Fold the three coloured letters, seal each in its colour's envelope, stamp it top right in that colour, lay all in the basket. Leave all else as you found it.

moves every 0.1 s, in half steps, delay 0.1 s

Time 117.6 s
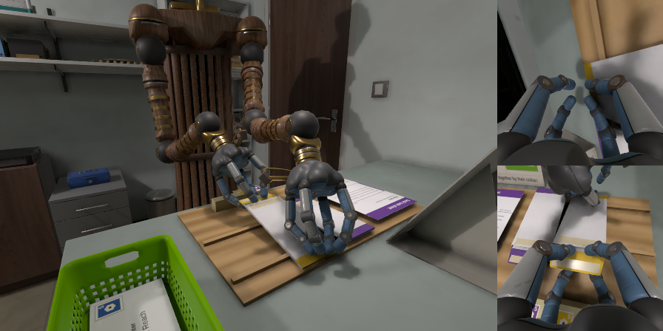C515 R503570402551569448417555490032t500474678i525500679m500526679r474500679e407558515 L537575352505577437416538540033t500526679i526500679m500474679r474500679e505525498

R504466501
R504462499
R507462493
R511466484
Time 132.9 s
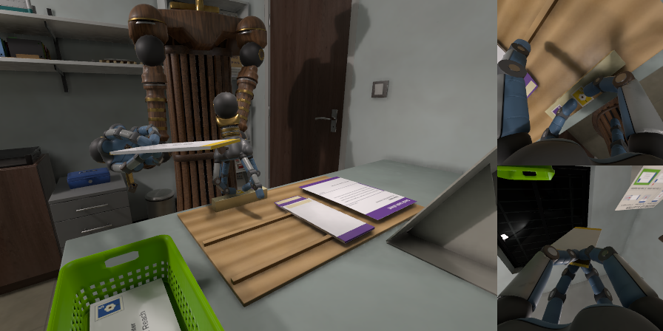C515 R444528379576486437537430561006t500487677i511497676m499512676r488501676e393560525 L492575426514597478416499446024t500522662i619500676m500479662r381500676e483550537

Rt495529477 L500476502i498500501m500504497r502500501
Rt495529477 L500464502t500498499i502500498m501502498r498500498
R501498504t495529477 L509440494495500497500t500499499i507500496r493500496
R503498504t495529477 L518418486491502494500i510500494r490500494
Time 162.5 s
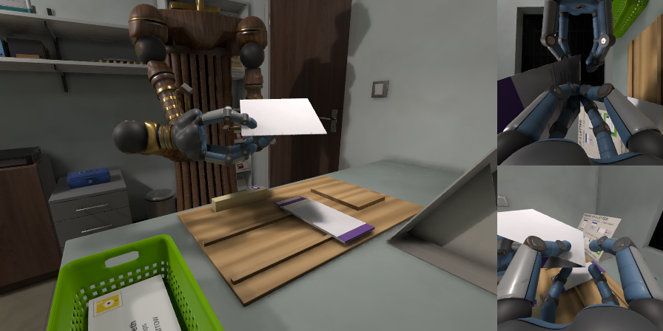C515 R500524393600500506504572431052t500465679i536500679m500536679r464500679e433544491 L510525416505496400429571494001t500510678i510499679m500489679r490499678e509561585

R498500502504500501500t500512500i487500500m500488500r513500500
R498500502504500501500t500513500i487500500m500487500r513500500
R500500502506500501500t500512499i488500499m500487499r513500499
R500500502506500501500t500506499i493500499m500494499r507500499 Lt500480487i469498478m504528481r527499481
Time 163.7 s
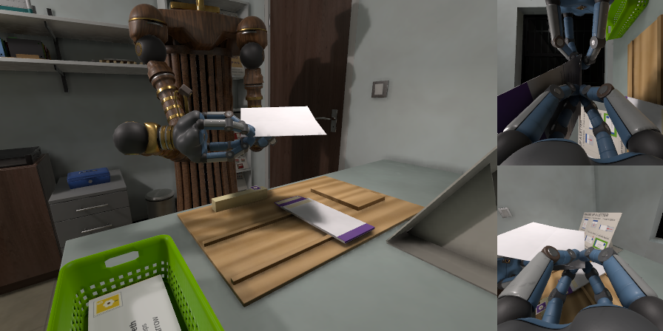C515 R500524394600500506504580441005t500487677i509499676m499512676r487502677e433544491 L510525416505496400429571494001t500509678i510499679m500489679r490499678e509561585

hold
hold
Rt500517489i478502485m502478485r525495484
hold
hold
R498498500r525494483
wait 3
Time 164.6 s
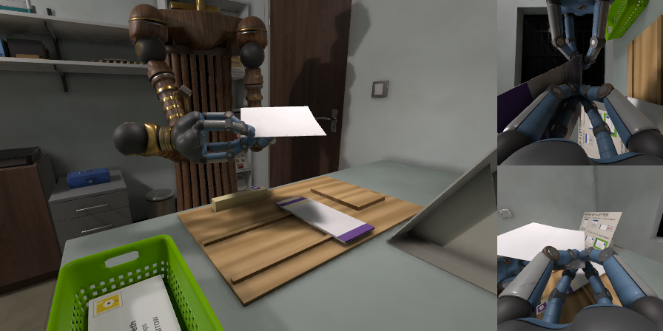C515 R500525393600500507504581441005t500487678i509499676m500512676r487502677e433544491 L510525415505496400429571494001t500509678i510499679m500489679r490499678e509561585

Rm503478485r525493483 Lt500490494i483499490m502515491r514500492
Lt500499500i499500500m500501500r501500500
Lt500501500i501500500m500499500r499500500
R498498502 Lt500501499i501500499m500499499r499500499
Rt500518488i479503485r525492483 Lt500502499i501500499m500499499r498500499
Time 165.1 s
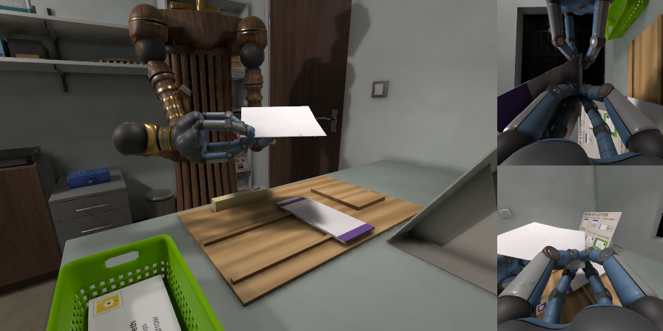C515 R500525393600500506504581441005t500487678i509499676m500512676r487502677e433544491 L510525416505496400429571494005t500511679i512498680m500487681r488499679e509561585

Lt500502499i502501499m500498499r498500499
Lt500505500i507501499m499495499r495501500
Lt500505501i507502499m499494499
Li507502499
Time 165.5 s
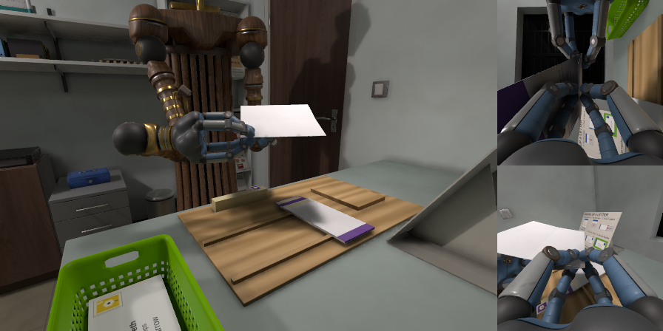C515 R500525393600500506504581441005t500487678i509499676m499512676r487502678e433544491 L510525416505496400429571494011t500515678i515498679m501484679r485499678e509561585

Li505503500m498496500
Rm504478485r525491483 L496500513t500501500
L496502531i503503501
L496502556500498500500m499500500e516494550
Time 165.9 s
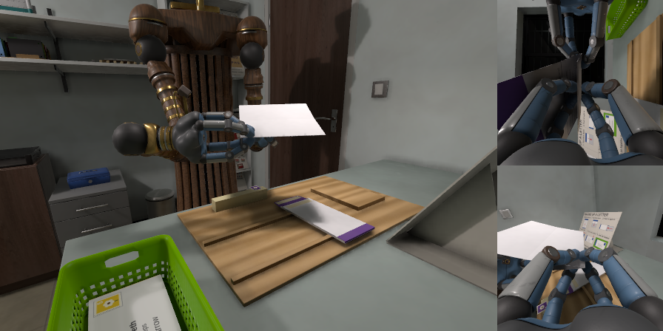C515 R500525393600500507504581442005t500487677i509499676m499512676r487502678e433544491 L510525417505496400430571494018t500517679i520500678m500480679r482500679e509561586

L492502579i500501501
Ri479503486m505480486r523501484 L491500593502498502500i498499500m500502500
L493500601504500501500i497499500m501502500
L492486597504500499500i497499500
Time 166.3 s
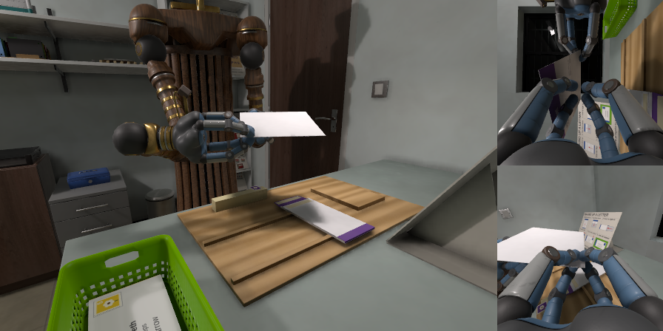C515 R500525393600500507504581441003t500488677i509500676m500511676r490500676e433544491 L509526435506498400429570494018t500518679i520501679m499480679r482500679e512558602

L494460585502500500500i498499500
L498442564m500501500
L498440541500500500500
Ri480502486r524500483 L498454521
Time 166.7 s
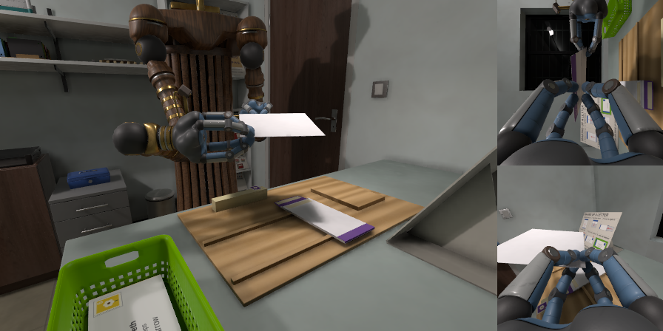C515 R500525394600500507504581441003t500489677i509500676m500511676r490500676e433544491 L508517452506500400429571495016t500518679i518500679m500482679r482500679e514553619

L498478509e509502494
hold
hold
hold
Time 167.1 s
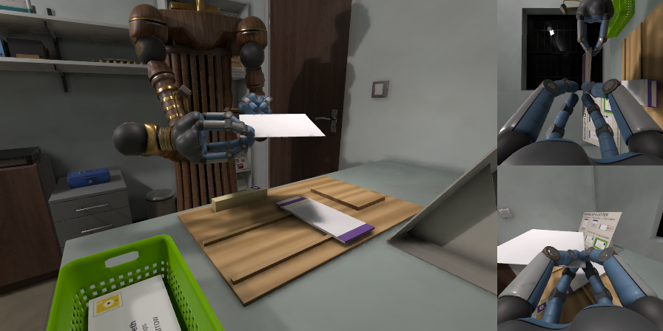C515 R500525393600500506504581441003t500489677i509500676m500511676r490500676e433544491 L508513453506500400429570495016t500518679i518500679m500482679r482500679e516553619

L498498502
Rt500516490m505480487r524499482
L496498501
hold
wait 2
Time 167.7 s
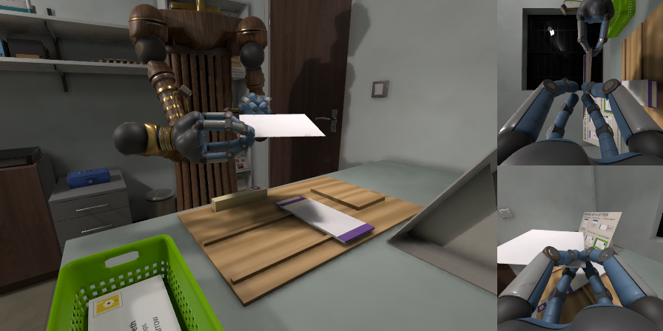C515 R500525393600500506504581441003t500489677i509500676m500511676r490500676e433544491 L508513453506500400429571495016t500518679i518500679m500482679r482500679e516553619

R498498502487500498500i480503487r525499481 L497484494t500506500i506500500m500494500r494500500
R500500502477500496500e504498499 L495472483t500512500i511500500m500489500r489500500
R500502502473500497500 L495482464500502500500t500516500i516500500m500484500r484500500
R502502502475500497500 L499500451
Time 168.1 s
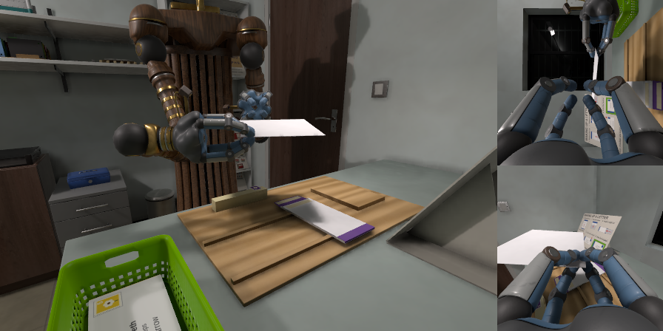C515 R500525394600499507505573432003t500489677i510500676m500511676r490500676e433544491 L507509450506499400429571495031t500526679i525500679m500476678r476500678e515555615

R500500500485500497500 L502522455
L500542465
L499552472
Rt501515490r526499480 L499554474
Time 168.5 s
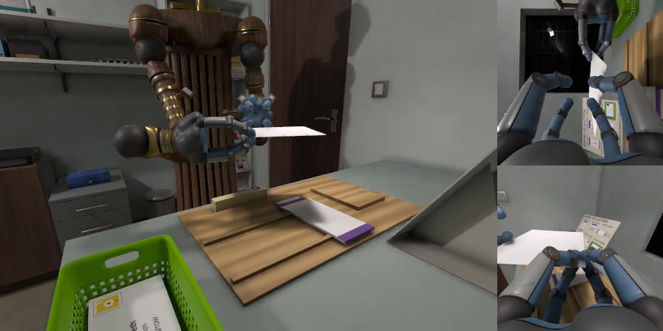C515 R500525393600498507506567426003t500489677i510500676m501511676r490500676e433544491 L507516440505500400429571496049t500535679i534500679m500466678r466500679e514557606

L500554469
Rm505481488 L503548463
Ri480503487 L503532453
Rr526498479 L502518447
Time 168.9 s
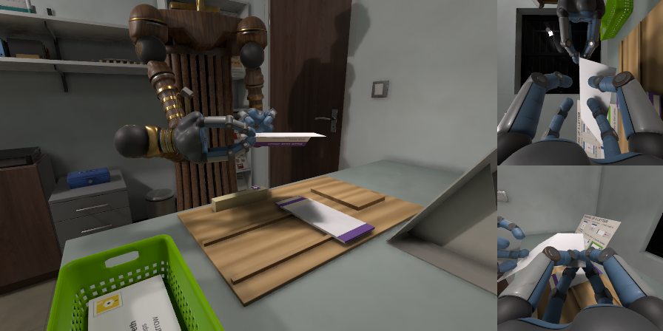C515 R500525393600498507506567426003t500489677i510500676m501511676r491501676e433544491 L508527432505499400429570496050t500535679i535500679m500466678r466500678e512558603

L501502443
L501488443
Rt500516490 L501482453
L500486465
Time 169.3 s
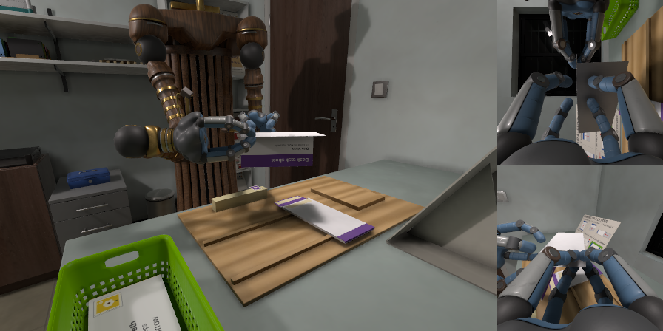C515 R500525393600498507506567426003t500489677i510500676m501511676r491501676e433544491 L509527419505499400429571496050t500535679i535500679m500466678r465500678e510560590

Ri481503487 L501492484
L502496498
L498496502
hold
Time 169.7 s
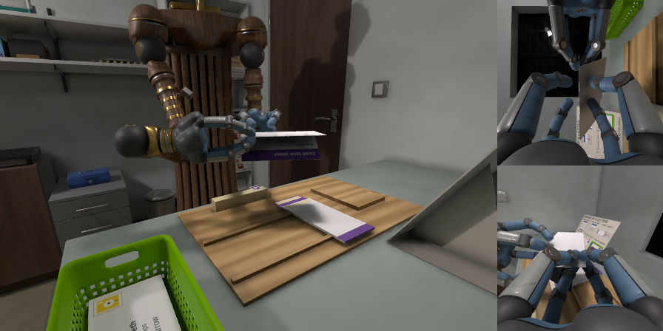C515 R500525393600498507506567426003t500489677i510500676m501511676r491501676e433545491 L509526415505500400429571496050t500535679i535500679m500466678r465500679e509561584

hold
Rt500516489i481503488m505482489r527497479 L500498500511498502500t500497500i497500500m500502500r499500500
L500496500521498502500t500495500i495500500m500504500
L500496500521500502500t500495500
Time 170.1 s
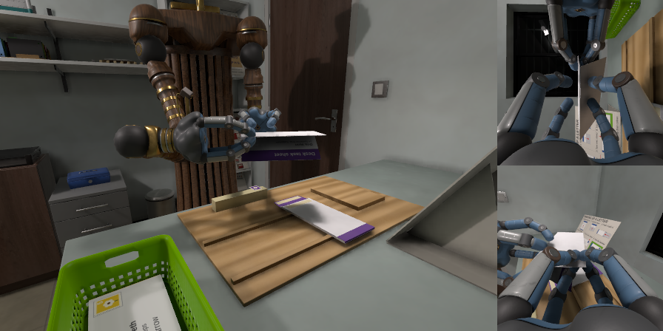C515 R500525393600498507506567426003t500489677i510500676m501511676r491501676e433544491 L509526415506505400429570499047t500533679i533500679m500466678r465500679e508561583

L500496502516500501500t500495500i495500500m500504500
Rt501517488 L498496502510500500500t500501500i495500500m500504500
L498498502i495500500m500504500
Li495500500m500504500
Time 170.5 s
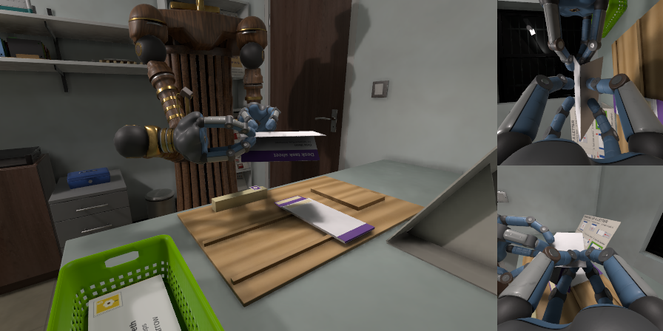C515 R500525393600498507506567426003t500489677i510500676m501512676r491501676e433544491 L509526415506515401428569507040t500530679i527500679m500471679r464500679e507561579

Li495500500m500504500
Li495500500m500504500
Rt501517488i482503489m505482489 Li494500500m500505500
Li494500500m500505500
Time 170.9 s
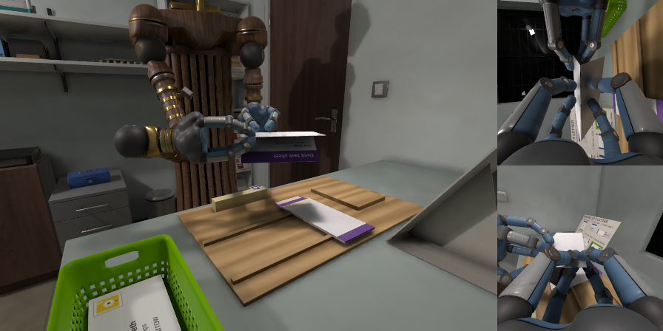C515 R500525393600498507506567426003t500489676i510500676m501512676r491501676e433544491 L509526415506515401428569507036t500532679i522500679m500476679r464500679e507561578

Li494500500m500505500
Li494500499m500505500
Li494500499m500505500
Li494500499m500505500
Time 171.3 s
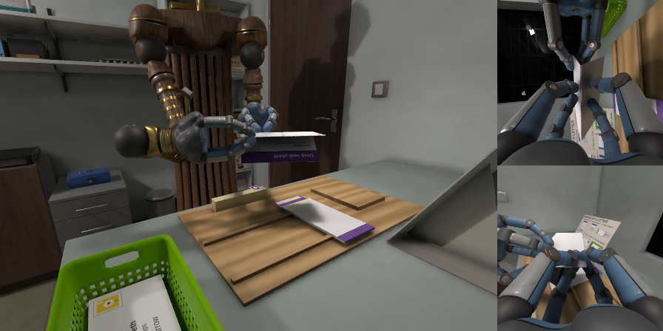C515 R500525393600498507506567426003t500489676i510500676m501512676r491501676e433544491 L509526415506515401428569507031t500532679i515500679m500481679r464500679e507561578

Rt501518488m504483490r527496479 Li500500499m500505500
Lm500506500
Rt501514491i487503492m503487493r521497485 Li501500500m500506500
Rt500505497i495501497m501495497r507499495 Lt500499500m500502499
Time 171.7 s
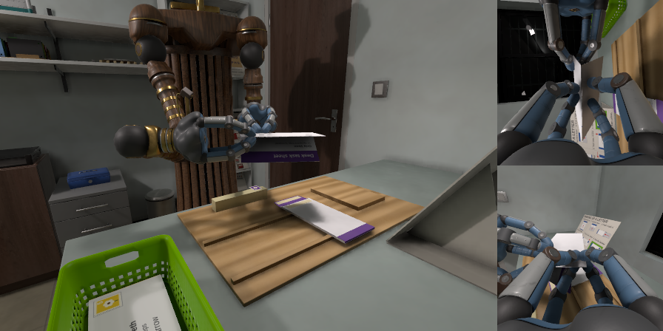C515 R500525393600498507506567426003t500489676i510500676m501512677r491501676e433544491 L509526415506515401428569507026t500532679i514500678m500487680r464500679e507561578

Rt500499500i501500500m500501500r499500500 Lt500492497i490500495m500510493r510500496
Rt500499500i501500500r499500500 Lt500488495i483500490m500516489r517500493
Rt500499500i502500500m501501500r499500500 Lt500491496i486500492m500513492r513500495
Rt500499499i502500500m501502499r498499499 Lt500492496i486499491m501514491r511499495
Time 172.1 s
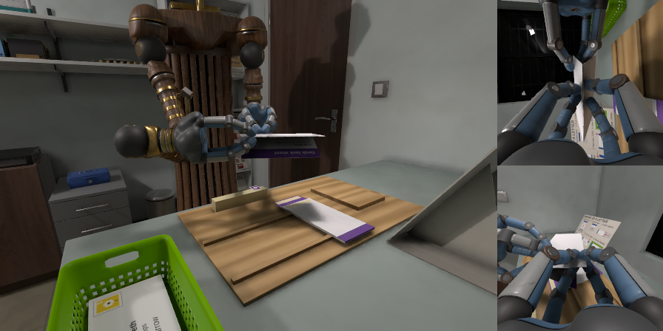C515 R500525393600498507506567426008t500487677i512500677m501514677r489502676e433544491 L509526415506515401428569507016t500526677i510501677m499491677r472502676e507561578

Rt500495500i507501501m500505500r493499500 Lt500491495i484499490m501517489r511497495
Rt500488501i516501502m500514501r484498502 Lt500489494i481499488m501520487r513497494
Rt500485502i518500502m499517502r478498503 Lt500487493i479499485m500522484r514497493
Ri512500501m499511501r477497503 Lt500486492i476499483m500525482r517498490
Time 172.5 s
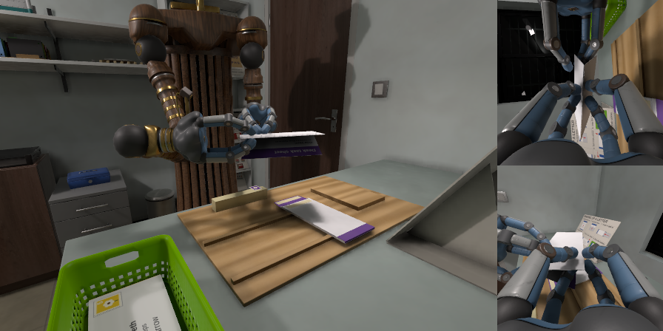C515 R500525393600499507506567426025t500478678i522500678m501522677r482502675e433544491 L509526415506516401429570507015t500525676i510501677m500490677r476502674e507561579

R501500506i506500501m499505501r479497503 Lr515498491
Rt500498500r481496504
R501502506500500500500 Lr511497494
R495502497r486496504 L499492496496498503500
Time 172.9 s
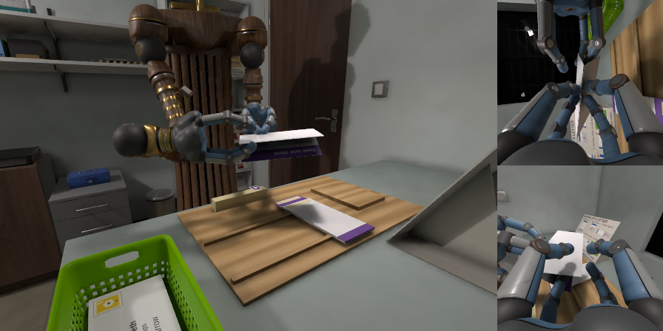C515 R500525393600499507506567426041t500470679i530500679m500531679r469502676e433544491 L509527416505517402429570508015t500525676i510500677m501490678r481503671e507561579

R487504486r487496504
R479504473502500502500r490497504 L500494498
R471504467
R463504474500492502500r498502501
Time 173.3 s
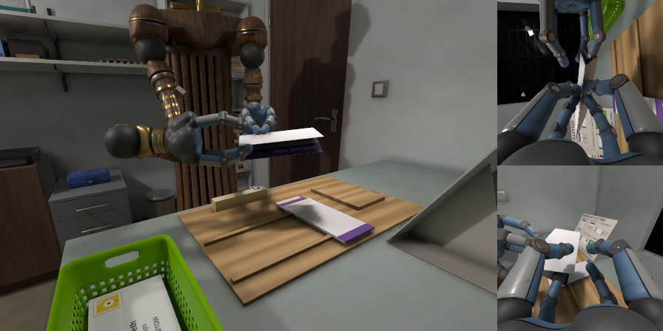C515 R497525388600500507505568427042t500470679i530500679m500531679r459496681e433542487 L509526415506516402429570508014t500524676i509502676m500491677r482503671e507561578

R454506492500484502500r502503500e481480451 Lm501524483
R454504517504478501500r505503500e462492462 Lt500490495
R460506536509476502500r506503499e455502476 Li478497485m503524483r511496494
R480508544518480501500r508501498e462510495 Lt500493497i479497485r510495495
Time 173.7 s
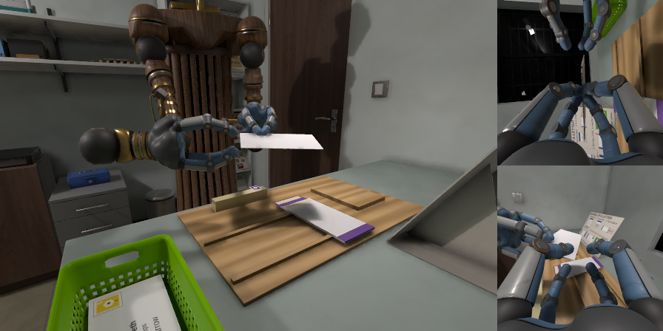C515 R487527388598500520514570430042t500470679i531500679m500531679r461499681e429539478 L509526415506516401428569506006t500519673i507503675m496493675r483504670e507561578

R501510547527486501500r507501498e474516511
R510510543525490501500e479518516
R510506533518494501500e480514512 Lr510494494
R505504517510496500500e487506505
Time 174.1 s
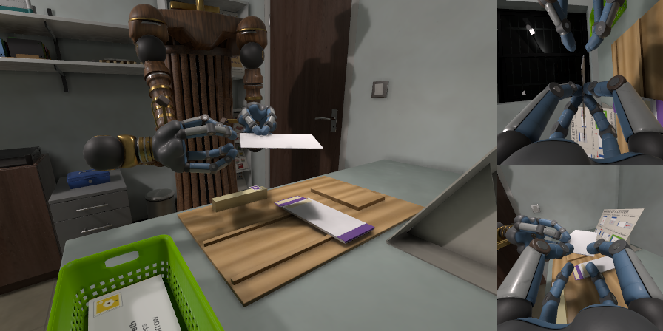C515 R487529398596497529519581444042t500470679i531500679m500531679r468500679e422543481 L509526415506515401428569506006t500519674i507503675m496494676r483504671e507561579

R501500506
hold
Rr501500500
Lr511493494
hold
